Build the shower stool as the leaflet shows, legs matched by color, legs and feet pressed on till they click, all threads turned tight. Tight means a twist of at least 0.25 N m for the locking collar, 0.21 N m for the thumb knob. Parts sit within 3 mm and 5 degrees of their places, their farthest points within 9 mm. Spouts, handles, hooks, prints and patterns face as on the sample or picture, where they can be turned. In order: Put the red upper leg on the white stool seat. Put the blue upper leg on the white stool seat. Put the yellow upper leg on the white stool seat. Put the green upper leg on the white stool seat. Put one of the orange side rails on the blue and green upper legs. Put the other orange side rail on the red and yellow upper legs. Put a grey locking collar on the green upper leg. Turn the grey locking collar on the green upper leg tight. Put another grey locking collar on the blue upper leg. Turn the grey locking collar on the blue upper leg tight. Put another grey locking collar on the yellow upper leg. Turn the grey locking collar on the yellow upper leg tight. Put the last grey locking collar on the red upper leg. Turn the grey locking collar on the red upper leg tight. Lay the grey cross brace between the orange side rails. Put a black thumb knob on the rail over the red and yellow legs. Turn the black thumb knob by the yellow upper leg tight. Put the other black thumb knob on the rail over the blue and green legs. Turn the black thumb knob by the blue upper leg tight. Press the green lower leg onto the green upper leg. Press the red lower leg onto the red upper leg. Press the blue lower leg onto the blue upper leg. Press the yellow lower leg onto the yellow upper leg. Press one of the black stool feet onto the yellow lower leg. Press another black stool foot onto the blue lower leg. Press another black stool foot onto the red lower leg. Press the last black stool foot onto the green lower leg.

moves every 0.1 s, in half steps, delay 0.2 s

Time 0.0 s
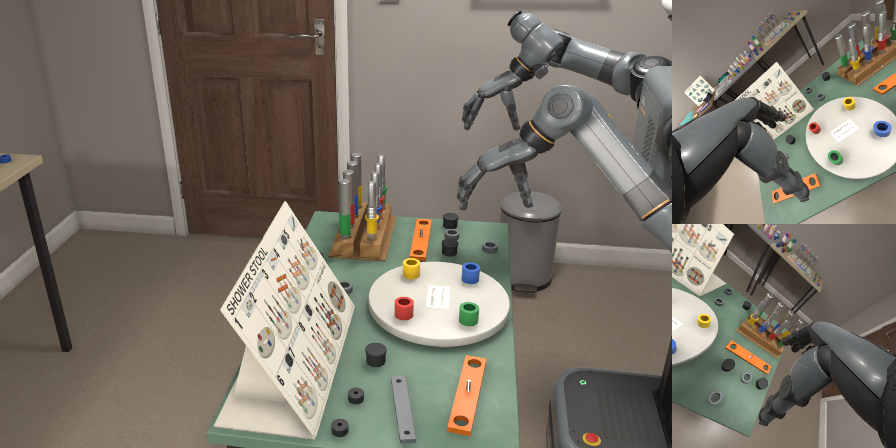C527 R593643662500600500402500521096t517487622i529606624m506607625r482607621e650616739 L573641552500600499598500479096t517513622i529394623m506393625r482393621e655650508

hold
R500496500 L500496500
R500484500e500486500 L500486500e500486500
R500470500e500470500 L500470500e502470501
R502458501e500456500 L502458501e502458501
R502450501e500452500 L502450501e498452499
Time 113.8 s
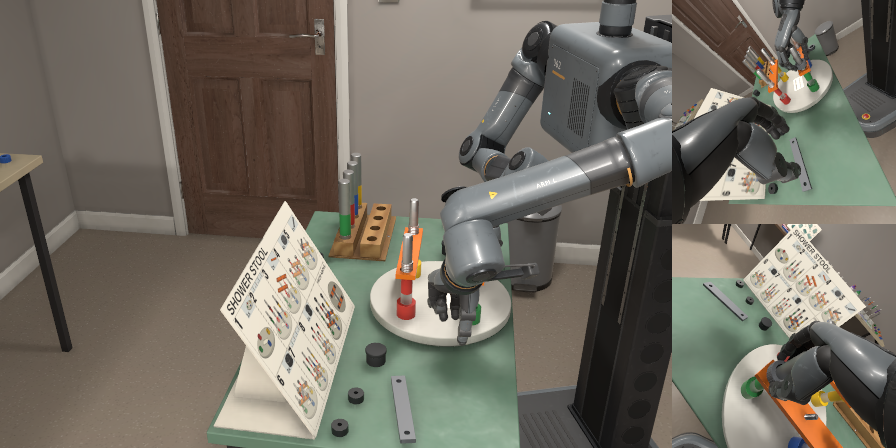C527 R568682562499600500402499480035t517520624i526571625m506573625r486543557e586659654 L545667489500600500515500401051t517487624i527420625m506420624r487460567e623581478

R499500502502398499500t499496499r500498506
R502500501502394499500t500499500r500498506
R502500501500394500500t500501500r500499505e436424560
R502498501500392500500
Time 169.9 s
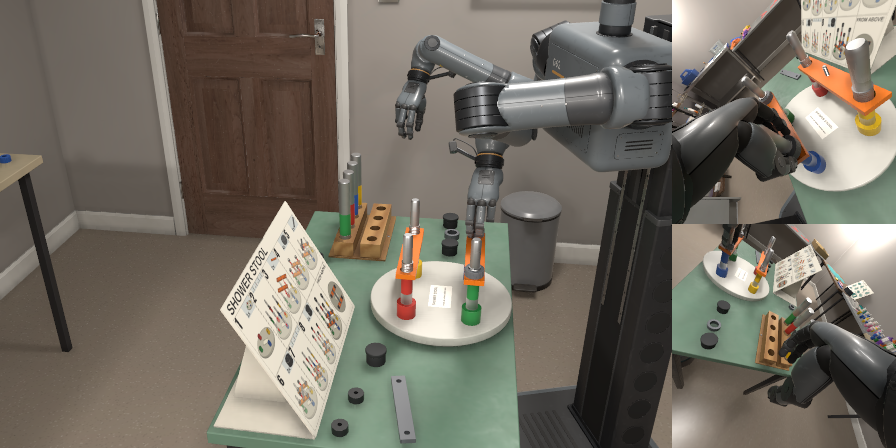C527 R551668722500600500447500415049t516514623i527580624m506580625r487540567e638643712 L575683605500600499526501597034t516478623i526427624m506428624r486458556e563597554

L498502499500416500500t501506500i500497500m500495500r500501505
L500500500500402500500t501504500i500499500m500497500r500500506
L500500500500396500500m500500501r500501506
L501500498500394500500m500501500r500501505e504524451
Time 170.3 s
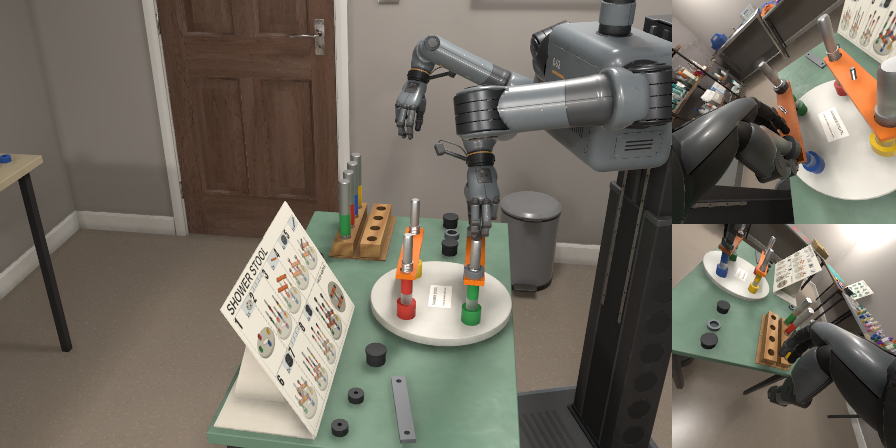C527 R550668722500600500447500415049t516514623i527580624m506580625r487540567e638643712 L575683605499600500486500599043t516483623i526423624m506423624r487459558e563599552

L501500498500396500500r500501504
L501500498502396501500t500500501
L501500498502396501500
L502500499500394500500
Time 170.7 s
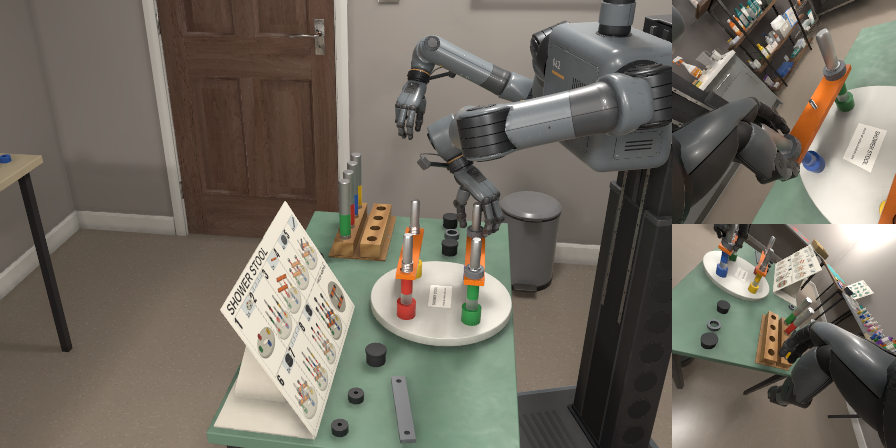C527 R551668723500600500447500416049t516514623i527580624m506580625r487540567e638643712 L575683605500600499419500559044t517484623i526423624m506423625r487460565e564605541

L502500499500396500500t500499500
L501500498502396501500
L500500500502396501500e543498408
L502500499502400501500
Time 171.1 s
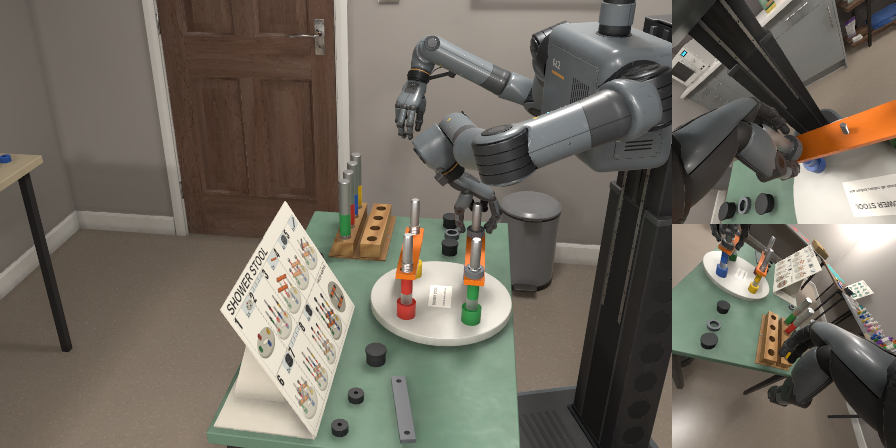C527 R550668722500600500447500415049t516514623i527580624m506580625r487540567e638643712 L575683605500600499401500484044t517484624i526423624m506423624r487460566e569609523

L504500499502410501500
L504500501502426501500
L504500501502456501500e521494471
hold
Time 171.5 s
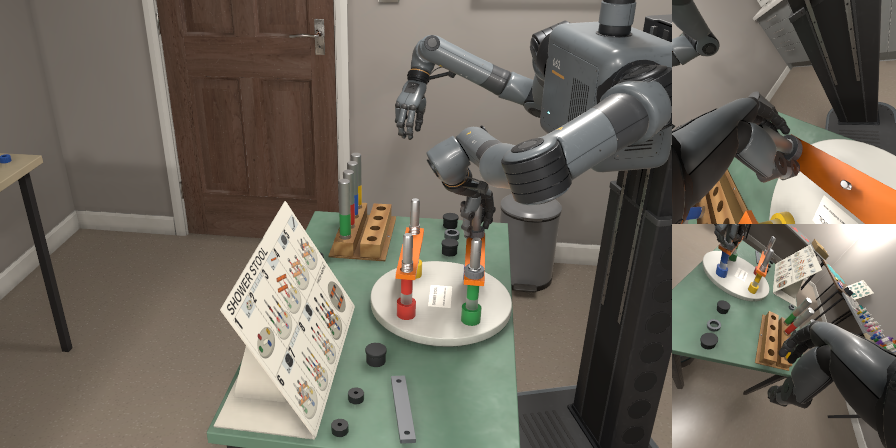C527 R550668722500600500447500415049t516514623i527580624m506580625r487540567e638643712 L575683604500600499438499421044t517483624i526423624m506423624r487460566e578608506

hold
hold
Lt500497500i500502500m500503500
L500500500500506500500t500491500i499508500m500508500
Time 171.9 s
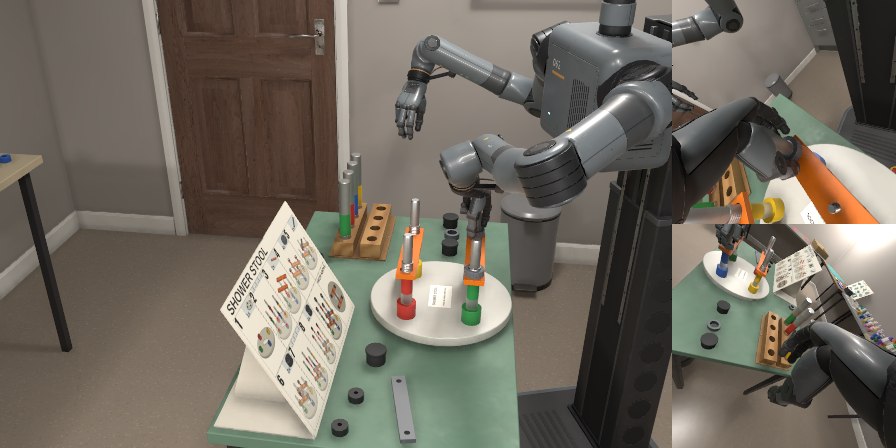C527 R550668722500600500447500415049t516514623i527580624m506580625r487540567e638643712 L575683605500600500455500411044t517483624i526423624m506423624r487460566e581607502

L500502500500510500500t500495499i500502500m500502500
L498502499500516500500t501482496i499507499m500507498r500500498
L498500499500524500500t503468489i499513497m500512495r500500497
L499500502500544500500t505458482i498520494m500518493r500500497
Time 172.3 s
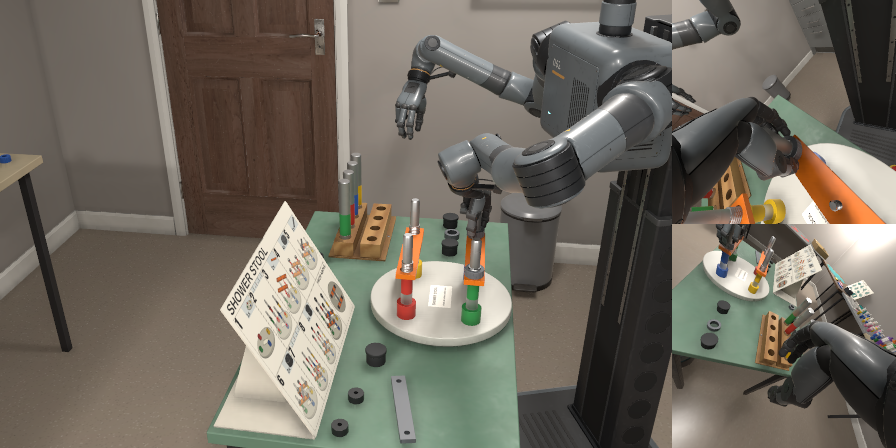C527 R551667722500600500447500415049t516514623i527580624m506580625r487540567e638643712 L575683604500600500452500413035t517480624i526428624m506428624r487460566e580607503

L501500504499564502500r500500497
L501500504500582500500t504459482i498523493m500521492r500500497
L501500504498596499500r500500497
L501502504498602499500t504461483i498521494m500519493r500500497
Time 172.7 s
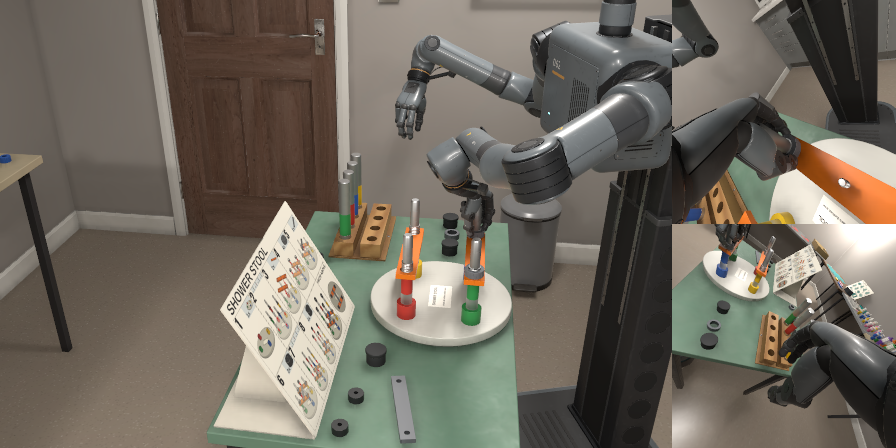C527 R550667722500600500447500415049t516514623i527580624m506580625r487540567e638643712 L575683604500600500427500432029t518475623i526429624m506429623r487460563e576608509

L501502504500604500500t503464486i499519495m500517494
L501500502500604500500t503467487i499517495m500516494r500499497
L501500502500604500500t503469489i499516496m500515495
L501502502498604499500t502471490i499515496m500514495
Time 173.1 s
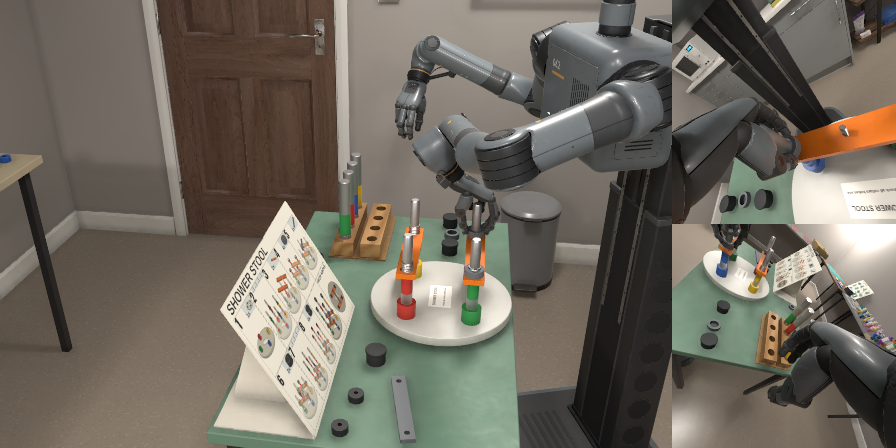C527 R550668722500600500447500415049t516514623i527580624m506580625r487540567e638643712 L575683604500600500400500498029t517475623i526429624m506430624r487459559e568610526

L501502502498604499500t502472490r500499499
L499502502500604500500t502473491i499514496m500513496
L500500500500602500500t502474492
L500500500500604500500m500513496r500499500
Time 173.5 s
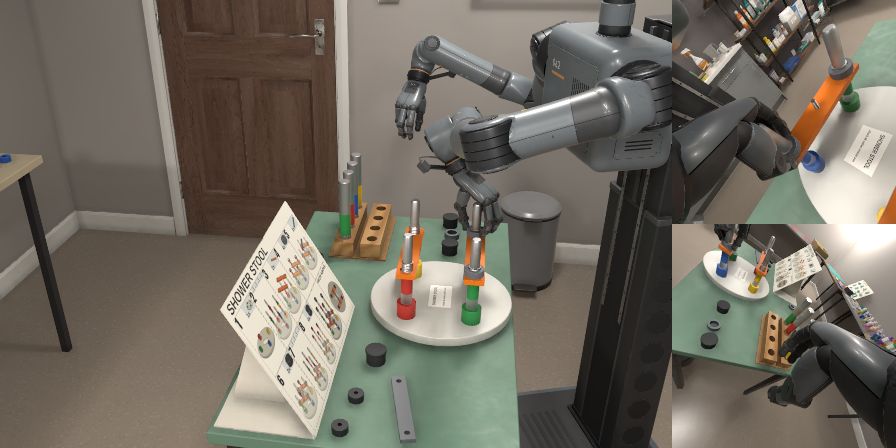C527 R551668722500600500447500416049t516514623i527580624m506580625r487540567e638643712 L575684605500600500427500568029t517475623i526429624m506429624r487458557e565608542

L500502500499602502500i499513497
L500502500499590502500t502474492m500512496
L500502500498572499500
L500502500498542499500t503472491i499514497m500513496
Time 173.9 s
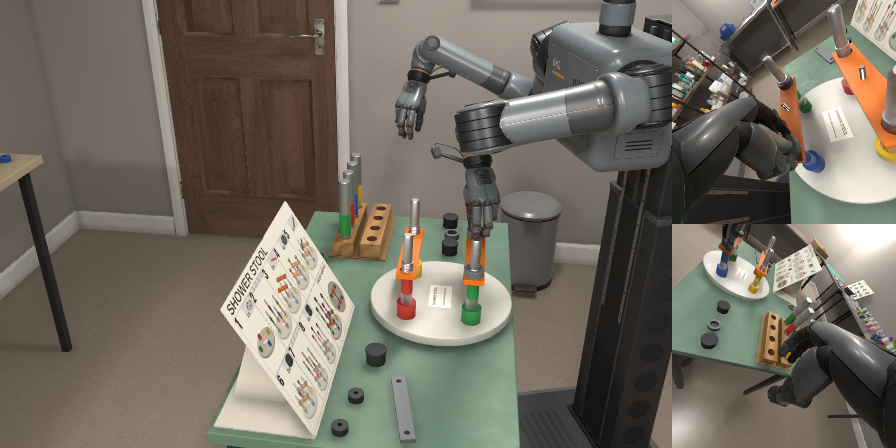C527 R551668723500600500447500415049t516514623i527580624m506580625r487540567e638643712 L575684605500600500495500600030t517476623i526429624m506429624r486457556e564604550

hold
L499500498
hold
L500500500500500500500t502478494i499511497m500510497
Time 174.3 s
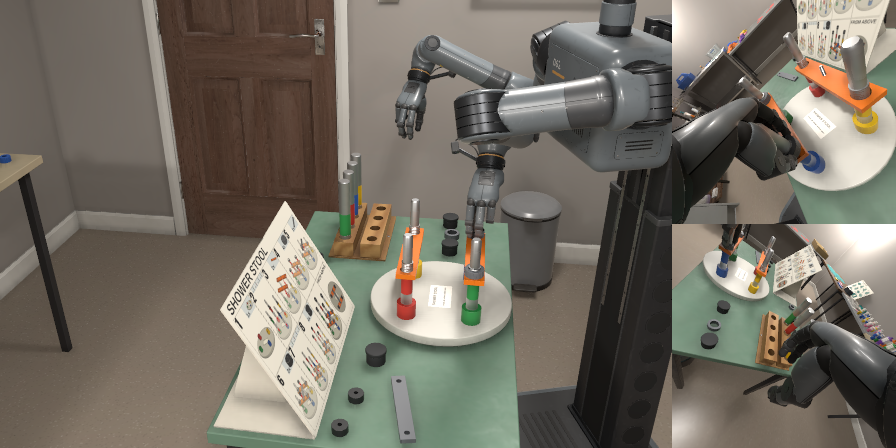C527 R551668722500600500447500415049t516514623i527580624m506580625r487540567e638643712 L575684605500600499530501595030t517475623i526429625m506429624r486457557e563600552

Lt501492498i500504499m500504499e499490504
L499500498t500501500i500499500m500499500
L499498498500498500500t500501500i500499500e498480506
L498498499500494500500t500501500i500498500m500498500e498474508
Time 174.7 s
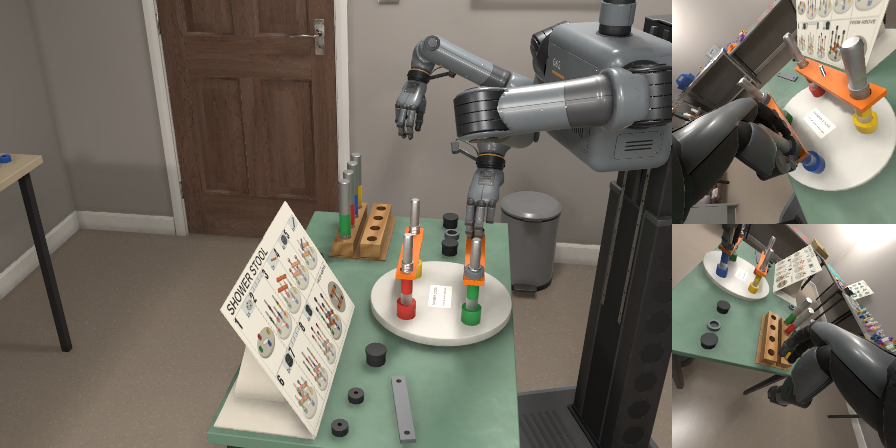C527 R551668722500600500447500415049t516514623i527580624m506580625r487540567e638643712 L575684605500600499530501595031t517477623i526429625m506429624r486457557e563599552

L498498499500470500500t500501500i500497500m500497500e499470516
L500498500500442500500t500506500i501494500m500494500r500501502
L500500500502420501500t500506500i500496500m500496500r500501505e500512487
L500500500502406501500t500504500r500501505
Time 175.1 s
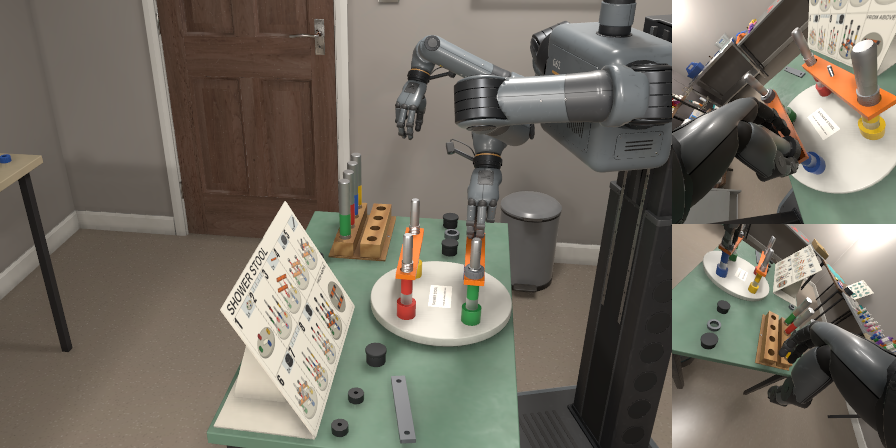C527 R551668722500600500447500415049t516514623i527580624m506580625r487540567e638643712 L575683605500600499515501599037t516480623i526426625m506426624r486457557e563594555

L498500499500400500500t500501500r500501505
L499500498500400500500r500501505
L501500498500402500500r500501504e503514451
L500500500500402500500t500499500e507518435
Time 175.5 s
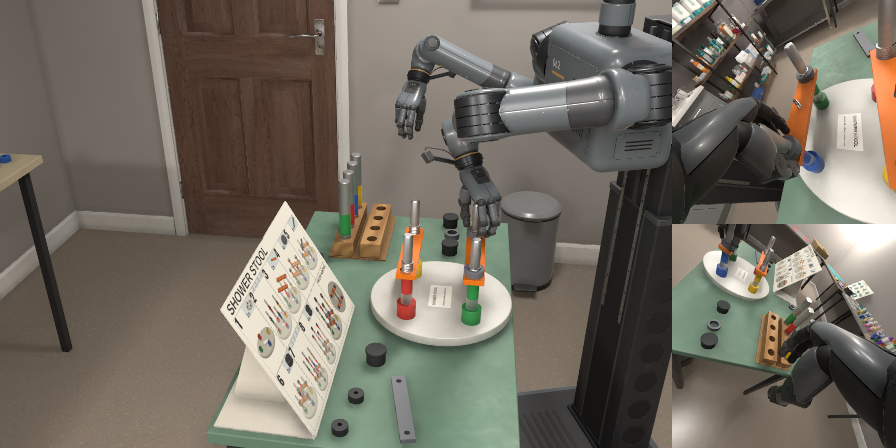C527 R550668722500600500447500415049t516514623i527580624m506580625r487540567e638643712 L575683605500600500447500585045t516484623i526423625m506423624r487459563e563599550

L500500500500400500500
L501500498500400500500r500500501
L501500498502402501500
L501500498502402501500e526502416
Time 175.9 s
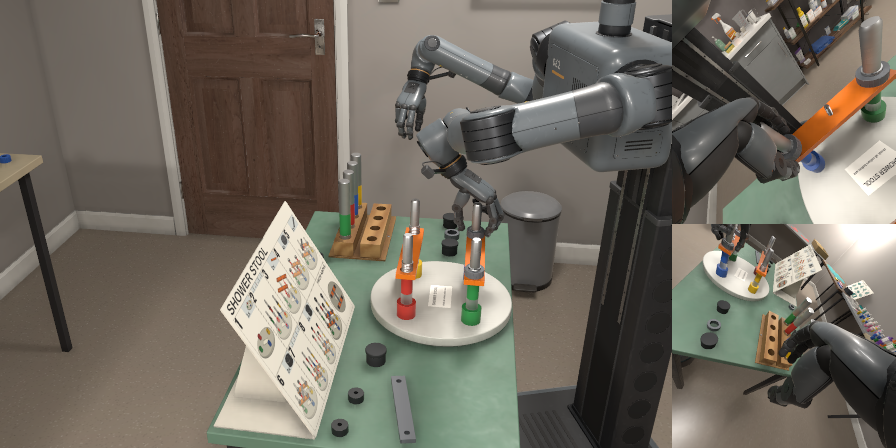C527 R550668723500600500447500415049t516514623i527580624m506580625r487540567e638643712 L575683605500600499403500525044t517484623i526423625m506423624r487459566e564603537

L501500498500402500500
L502500499500404500500
L502500499502414501500e536488429
L502500499502430501500
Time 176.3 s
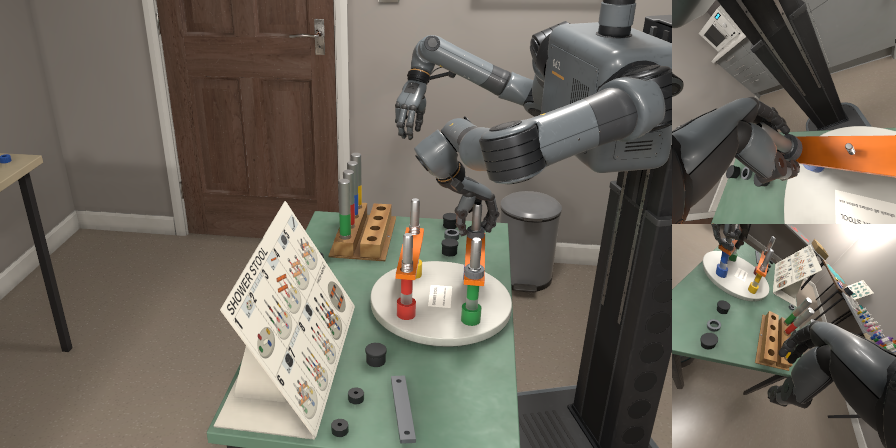C527 R550668722500600500447500415049t516514623i527580624m506580625r487540567e638643712 L575683605500600499412499453044t517484623i526423625m506423624r487459567e570604519

L502500501502458501500
hold
hold
hold
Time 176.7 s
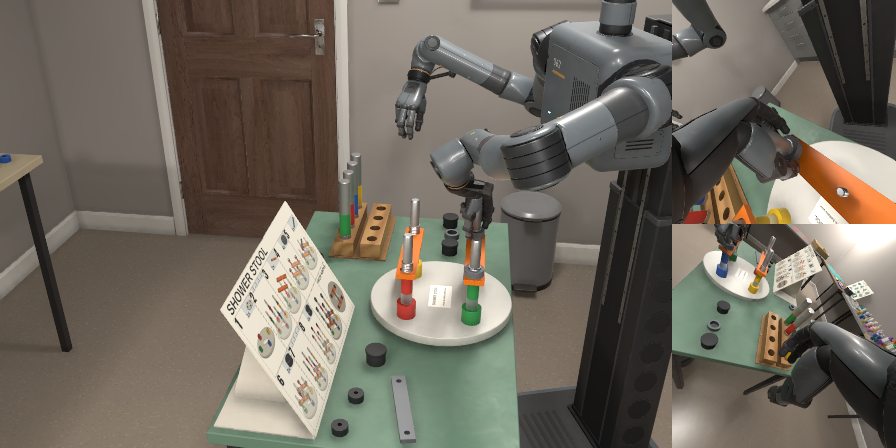C527 R551668722500600500447500415049t516514623i527580624m506580625r487540567e638643712 L575683604500600500440500420044t517483623i526423625m506423624r487459567e576602507

Lt500497500i500503500m500503500
L503500497500506500500t500492500i499508500m500508500
L504500493500510500500t500496500i500502500m500501500
L502500494500516500500t502482497i499508499m500508498r500500498
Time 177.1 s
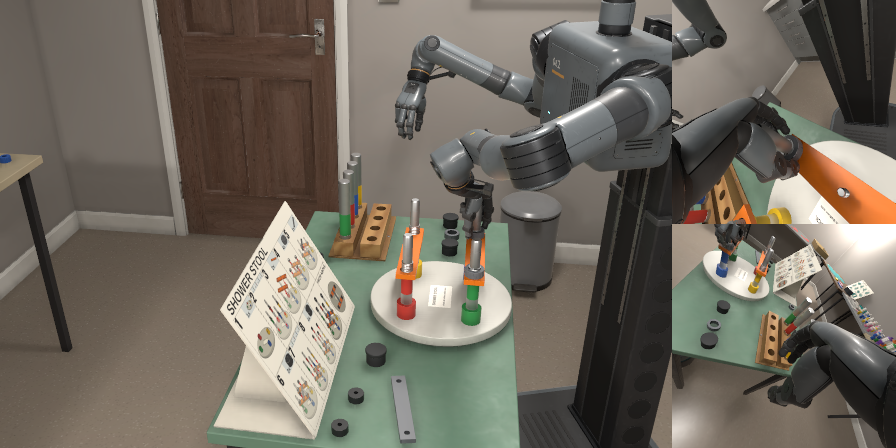C527 R551668722500600500447500415049t516514623i527580624m506580625r487540567e638643712 L575683604500600500439500421041t517482623i526425625m506424624r487459567e576602507

L499502496500524500500t504469490i499515496m500514495r500500497
L501502498500540500500t503471490i499516496m500515495r500500497
L501502498498556501500t503471490i499518495m500517494r500500497
L500502500498574501500t504467487i498520494m500519493r500500497
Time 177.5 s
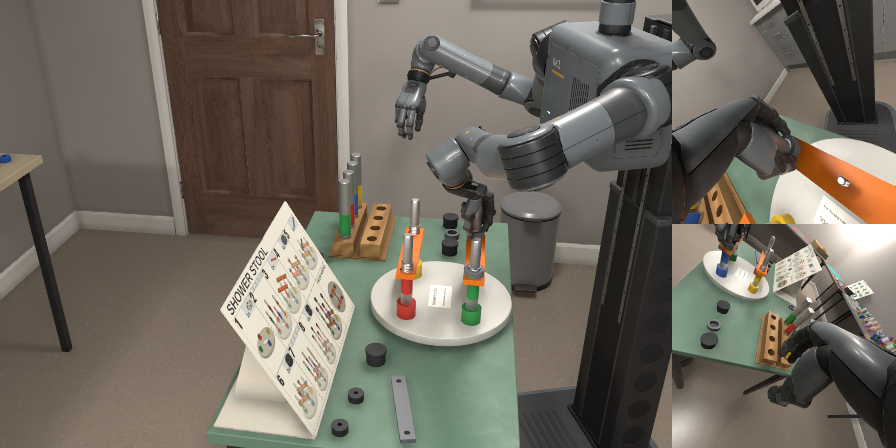C527 R550668723500600500447500415049t516514623i527580624m506580625r487540567e638643712 L575684604500600500427500431030t517475623i526428625m506428624r487459564e575603509

L500502500498584499500t505463485i498522494m500521493r500500497
L500502500500588500500t506461483i498522493m500521492r500500497
L500502500500590500500t506463484i498520494m500520492
L500500500498592499500t505466487i499518495m500517494r500499497
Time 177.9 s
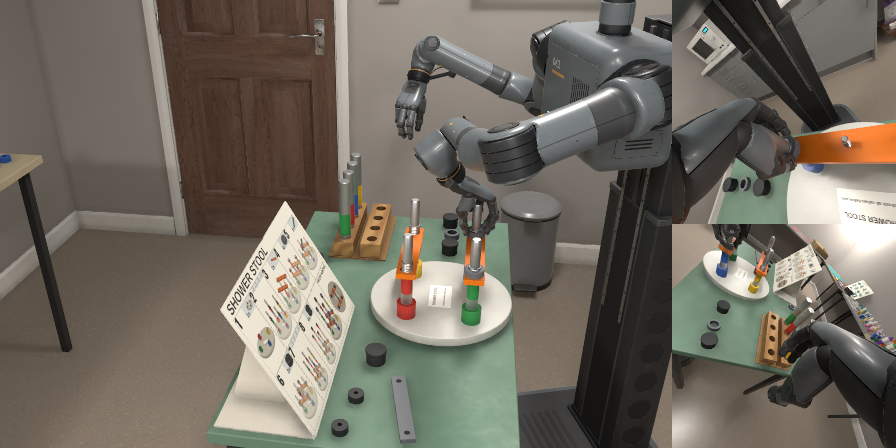C527 R551668723500600500447500416049t516514623i527580624m506580625r487540567e639643712 L575684604500600500402500481029t516475623i526429624m506429624r487459561e570606520

L501500498498586499500t505469488i499517495m500516494
L501502498500566500500t504471490i499516496m500515495r500499498
L502502499500546500500t504472491i499515496m500514495r500499499
L502500499499536502500t504473491i499514496r500499499
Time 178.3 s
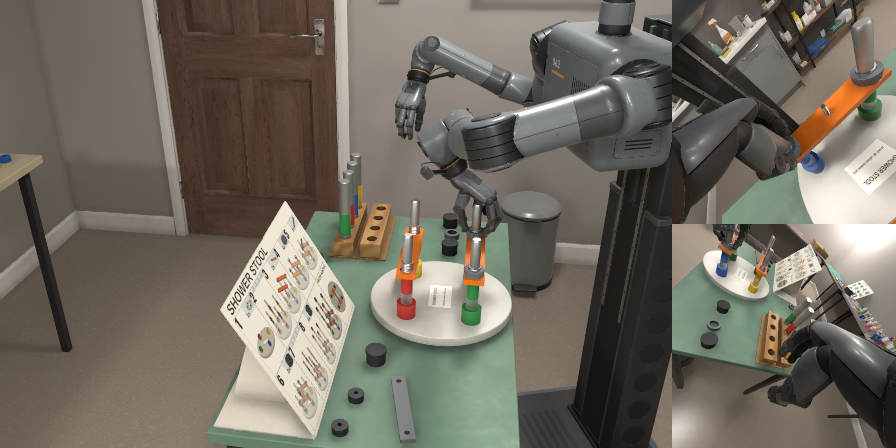C527 R550668723500600500447500415049t516514623i527580624m506580625r487540567e639643712 L575684604500600500410500544030t516476623i526429624m506429624r487458558e565606536

L501500498499534502500t503474492i499513497m500513496
L501502498500534500500m500512496
L501502498500532500500t503475492
L501502498500532500500
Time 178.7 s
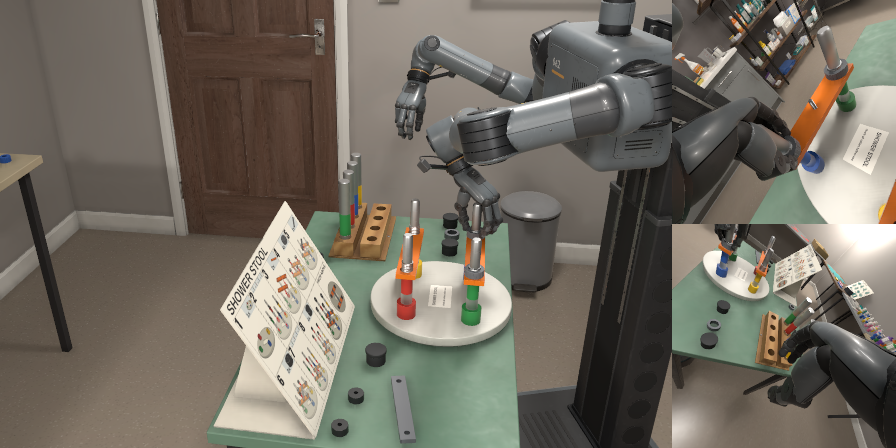C527 R550668723500600500447500415049t516514623i527580624m506580625r487540567e638643712 L575684604500600500426500567030t516476623i526429624m506429624r486457556e564606542

L501502496500534500500t503474492
L502502499500534500500t503472491i499514496m500513495
L502500499500534500500t503471491i499514496
L501502496499532502500m500513495
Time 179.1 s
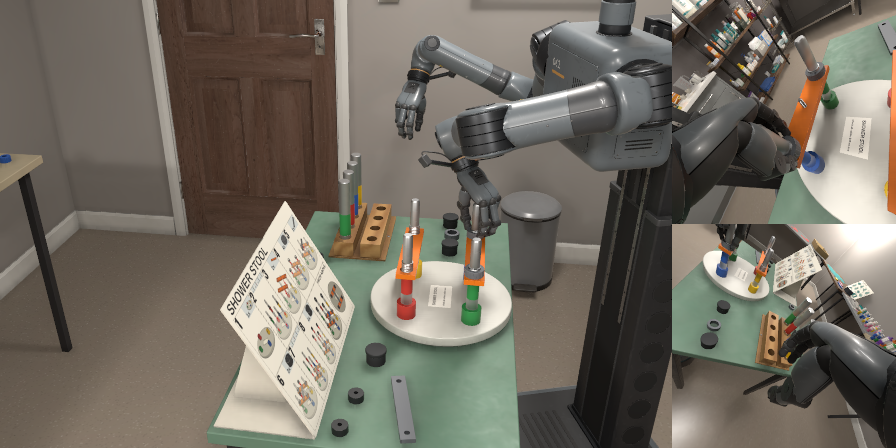C527 R551668723500600500447500415049t516514623i527580624m506580625r487540567e638643712 L575684604500600500445500584030t517476623i526430625m506430624r486457556e564605545

L501502496499532502500
L502500499500534500500
L502502499500534500500
L501502496500534500500
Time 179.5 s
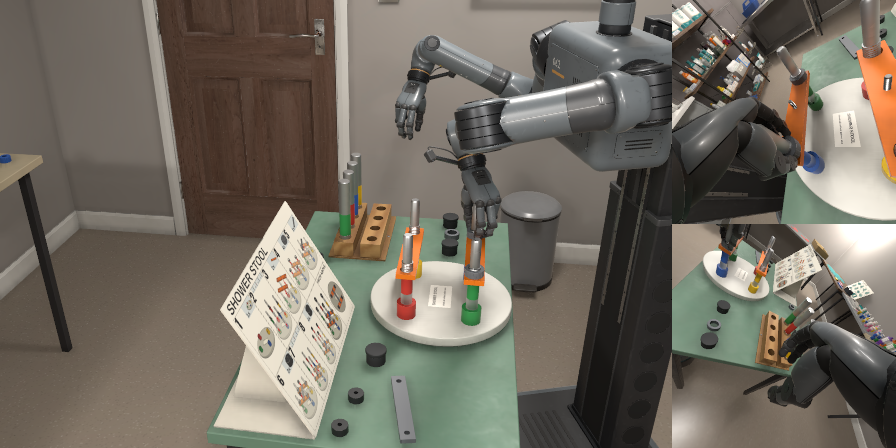C527 R551668723500600500447500415049t516514623i527580624m506580625r487540567e638643712 L575684605500600500468500595030t516476623i526430624m506430624r486457556e564603549

L503502497500534500500
L503502497500534500500
L501502496500534500500
L503500497500534500500
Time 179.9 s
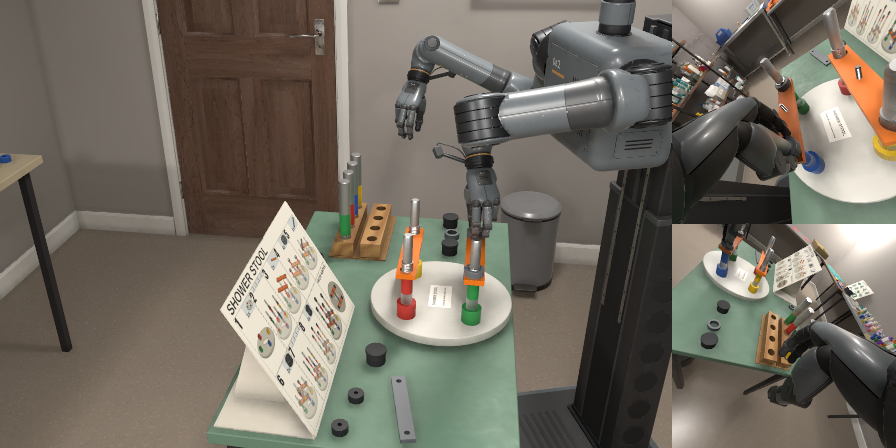C527 R551668723500600500447500415049t516514623i527580624m506580625r487540567e638643712 L575684605500600500493500600030t516476623i526430624m506430624r486457556e563602551

L503502497500532500500
L501502496500532500500
L501502496500532500500
L503502497500520500500
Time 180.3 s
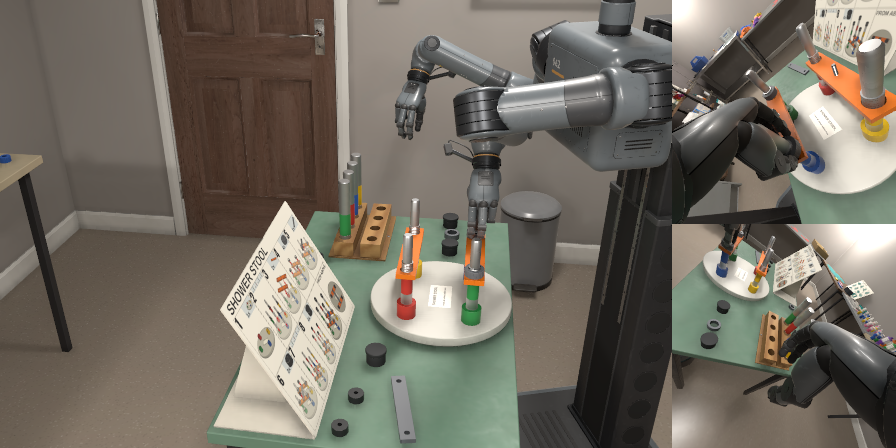C527 R550668723500600500447500415049t516514623i527580624m506580625r487540567e638643712 L575684605500600500518500598030t517477623i526430624m506430624r486457556e563599552

hold
hold
L501500498t501484496i499507498m500507498e499494502
L501500496t500499500i500500501m500501500e500484508
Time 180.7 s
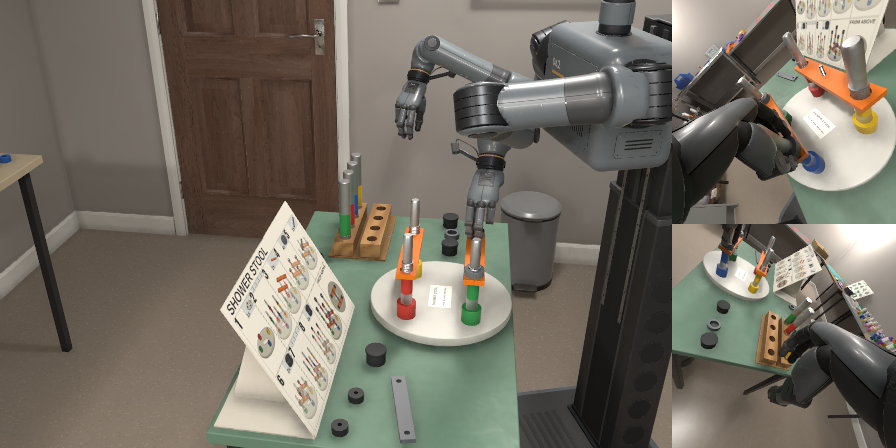C527 R550668723500600500447500415049t516514623i527580624m506580625r487540567e638643712 L575684605500600500530500595030t517476623i526430624m506430624r486457556e563597553

L501498496t500501500i500499500m500499500e499476510
L501498496500494500500t500501500i500498500m500498500e500480508
L501498498500472500500t500501500m500498500
L501500498500444500500t500501500i500497500m500497500
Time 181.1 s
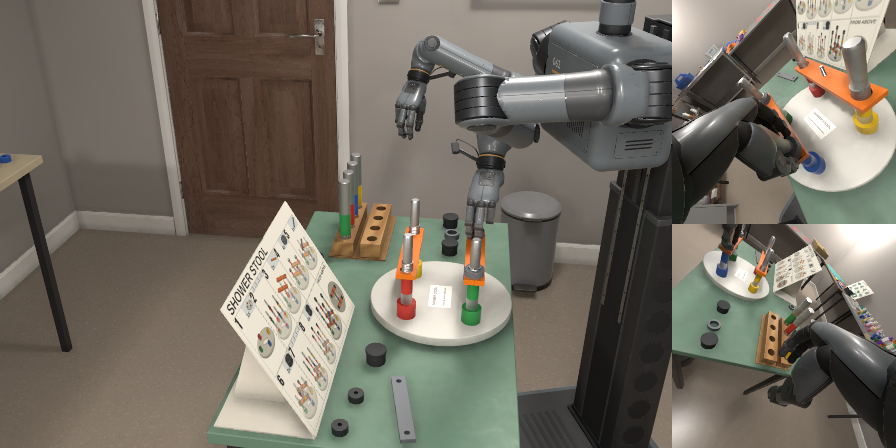C527 R551668723500600500447500415049t516514623i527580624m506580625r487540567e638643712 L575684605500600500530500595034t517479624i526429625m506429624r486457556e563594554

L498500499502422501500t500505500i500495500m500495500r500501504
L496500499501410502500i500496500m500496500r500501505
L498500499500404500500t500503500r500501505
L500500500500406500500t500500499r500501505e502522465
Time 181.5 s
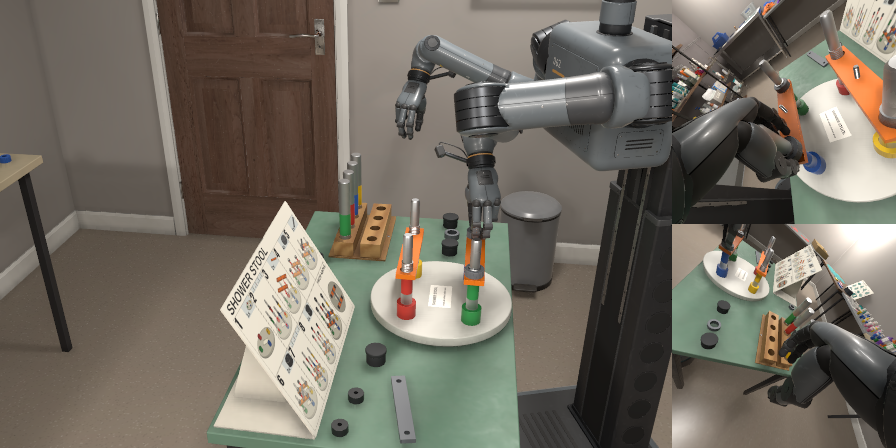C527 R551668722500600500447500415049t516514623i527580624m506580625r487540567e639643712 L575683604500600500485500599042t517483624i526424625m506424624r487458559e563597553

L499500498500418500500t500499500r500501505
L501500498500432500500
L500500500500460500500
Lr500500501
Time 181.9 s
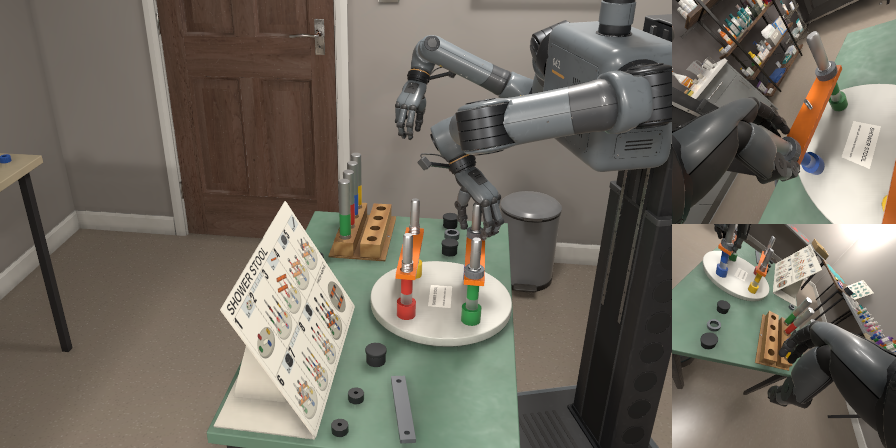C527 R550668722500600500447500415049t516514623i527580624m506580625r487540567e638643712 L575684604500600499427500569045t517484623i526423625m506423624r487459565e563602545

L500500500
hold
Lt500497500i500503500m500502500
L498500499500504500500t500491500i499508500m500508500
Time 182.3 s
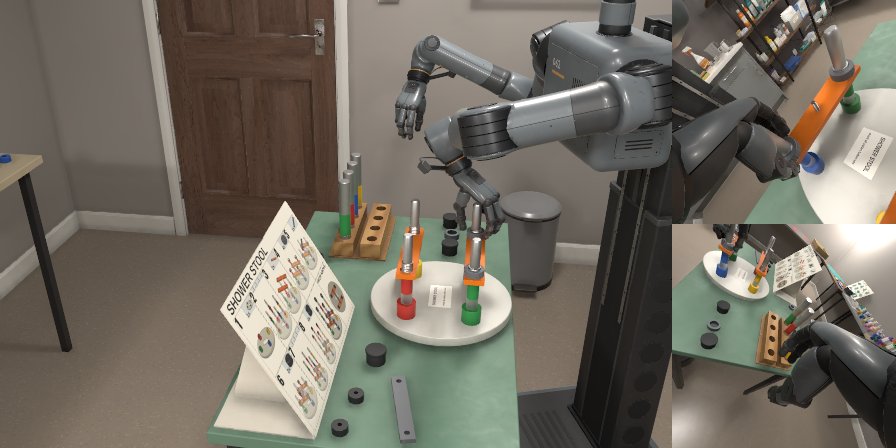C527 R550668722500600500447500415049t516514623i527580624m506580625r487540567e638643712 L575684604500600499420500560044t517484624i526423625m506423624r487459566e564603542

L496500501500510500500t500496500i500502500m500502500
L497500503500516500500t501482496i499508498m500508498r500500498
L499500502500522500500t500497500i500504500m500501500r500501500
L500500500500528500500t500499500i500501500r500500501
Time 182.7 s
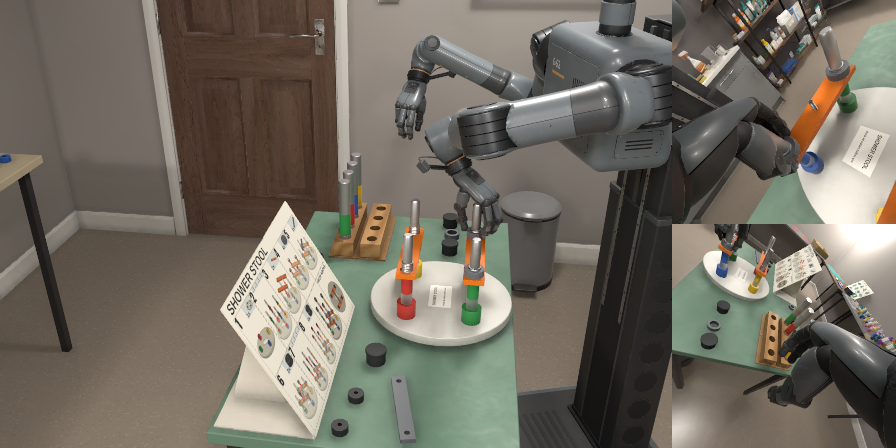C527 R551668722500600500447500415049t516514623i527580624m506580625r487540567e638643712 L575684604500600499423500564034t517478624i526428625m506427624r487459566e564603542

L500500500500532500500t501482495i499509498m500509497r500500499
L500500500500532500500t503465487i499517495m500517494r500500497
L500502500500534500500t505458481i498521493m500521491
L500500500500534500500t505460482r500500497
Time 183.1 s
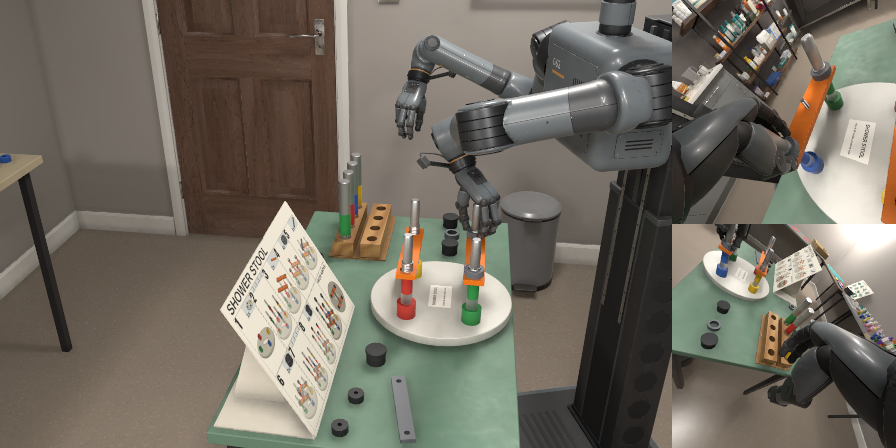C527 R551668722500600500447500415049t516514623i527580624m506580625r487540567e638643712 L575684604500600499439500579029t517475623i526430624m506428624r487460566e563603546

L500500500500534500500i498521494m500522492r500500497
L501502498500532500500t504462483i498520494m500521492r500500497
L501502498500532500500t504466486i499518495m500519493r500500497
L501502498500534500500t503469488i499516495m500517494r500500497
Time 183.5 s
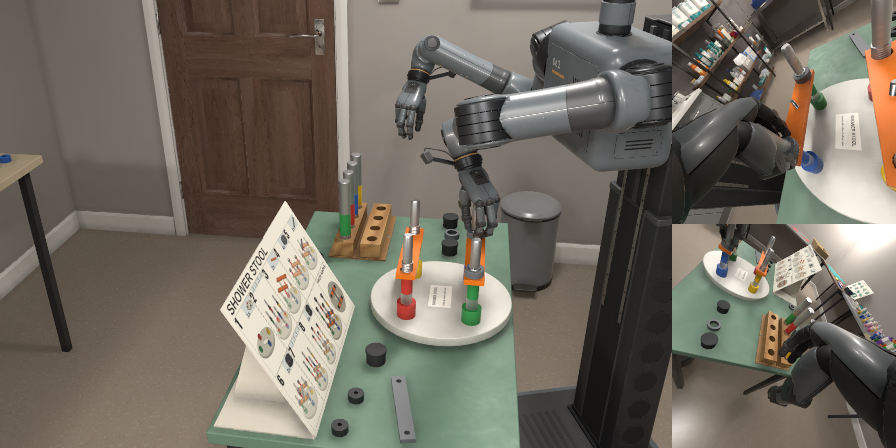C527 R551668723500600500447500415049t516514623i527580624m506580625r487540567e638643712 L574684605500600500460500592028t517474623i526431624m506428624r487460561e563602549

L501502498500534500500t503472490i499514496m500515495
L501500498500532500500t503474492i499512497m500514496r500499498
L501500498500532500500t502476492i499511497m500513496
L501502498500532500500t502477493r500499499
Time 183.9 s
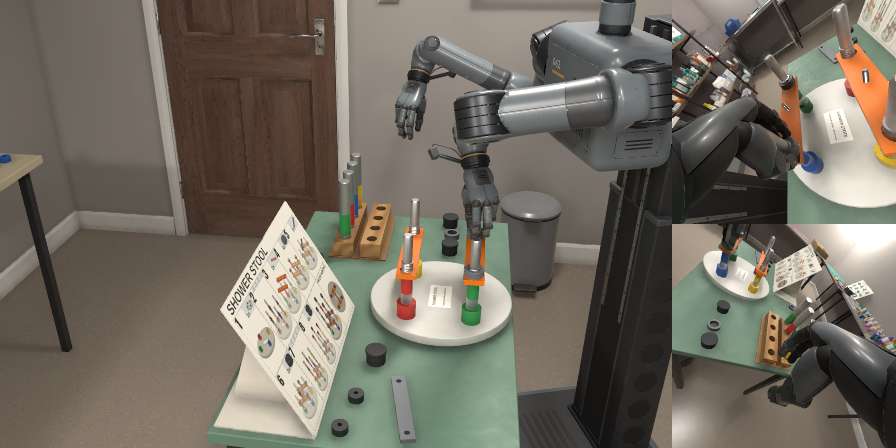C527 R551668723500600500447500415049t516514623i527580624m506580625r487540567e638643712 L575684605500600500484500599028t517475623i526431624m506429624r487460558e563600551

L501502498500534500500i499510497m500512496r500498499
L501502498500534500500t501477493
L499500498500532500500
L499500498500520500500t499474492i499512497m500512496
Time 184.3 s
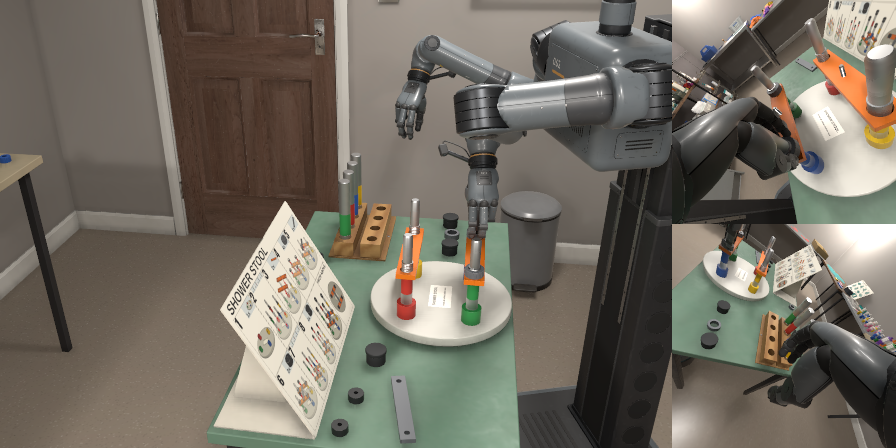C527 R551668723500600500447500415049t516514623i527580624m506580625r487540567e638643712 L575684605500600500509500600029t519475623i526431624m506429624r486458557e563598553

Lt498472491i499513497m500513496
Lt497471490i499514497
hold
L497502497500504500500t496472491i499513497
L497500497500514500500t496474492i499512497m500512496
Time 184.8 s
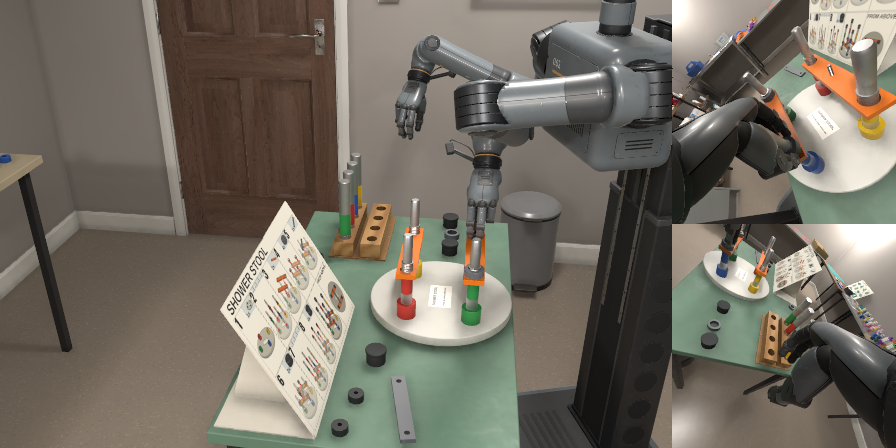C527 R551668723500600500447500415049t516514623i527580624m506580625r487540567e638643712 L575684605500600500520500598028t521475623i526431624m506430624r486457556e563597554

L499500498500526500500t495475492m500511496
L499502498500532500500t495476492i499511497m500510496
L499502498500532500500i499510497
L497500497500520500500t493477493m500509497
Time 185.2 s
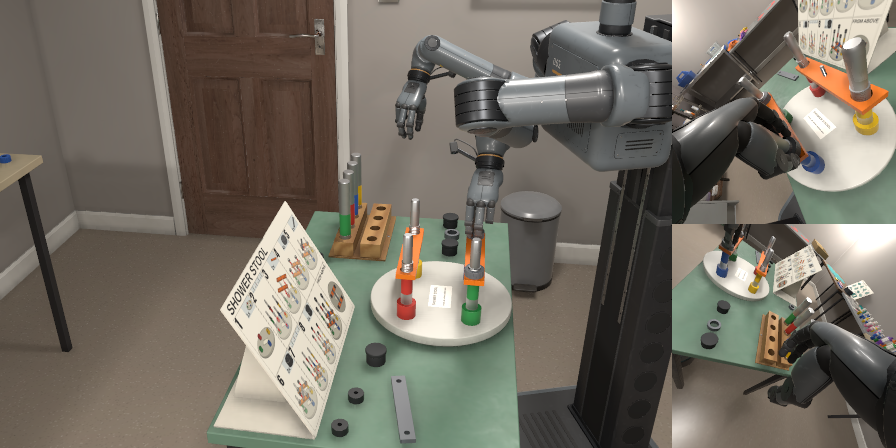C527 R551668723500600500447500415049t516514623i527580624m506580625r487540567e638643712 L575684605500600500531500595028t521476623i526431625m506431624r486457556e563595554

L498500499500492500500t491476492i499511497
L498500499500486500500
hold
L501500498
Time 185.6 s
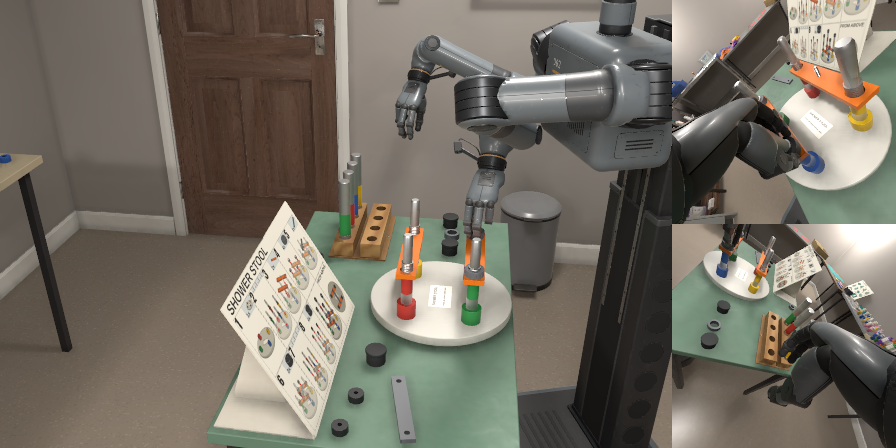C527 R551668723500600500447500415049t516514623i527580624m506580625r487540567e638643712 L575684605500600500534500594028t521475623i526431624m506430624r486457556e563594554

Lt492476492m500511496
Rt500497500i500503500m500503500 Lt495487497i500506499m500506498
Lt499499500i500501500m500501500
Rm500502500 L501498498t500501500i500499500m500499500
